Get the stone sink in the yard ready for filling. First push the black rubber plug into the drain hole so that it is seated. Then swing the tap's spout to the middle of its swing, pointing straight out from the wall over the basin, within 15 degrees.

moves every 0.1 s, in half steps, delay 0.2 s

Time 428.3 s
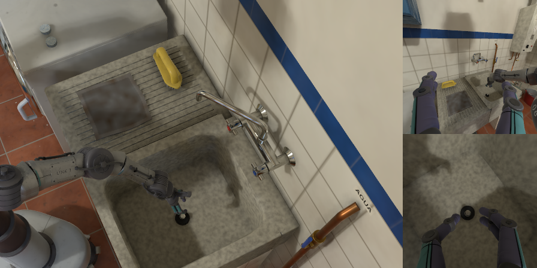C565 R507890372545588488494490401026t500481596i508518597m492518597e447815378 L359765433600507500500506400083t500550596i508451597m492451597e266769412

R500458500e500460500 L500458500e500460500
R500460500e500462498 L500460498e500460500
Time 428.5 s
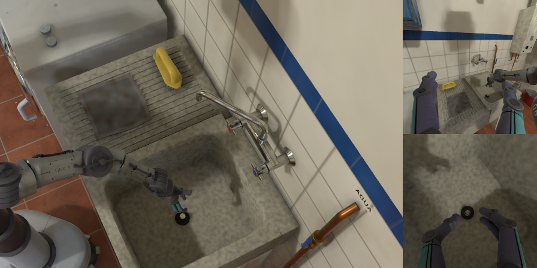C565 R507886373545589488494490401026t500481596i508518597m492518597e447810378 L360760433600507500500506400083t500550596i508451597m492451597e266764412

R500466500e497470492 L500466498e498462500
R500476498e497480488 L500476500e498470500
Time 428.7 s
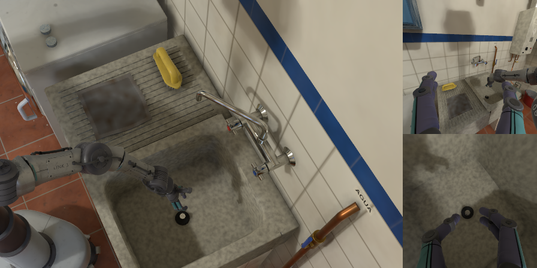C565 R507881373545588488494490401026t500481596i508518597m492518597e447806378 L360756433600507500500506400083t500550596i508451597m492451597e266760412

R500486498e497490492 L498486500e498484500
Re500496498
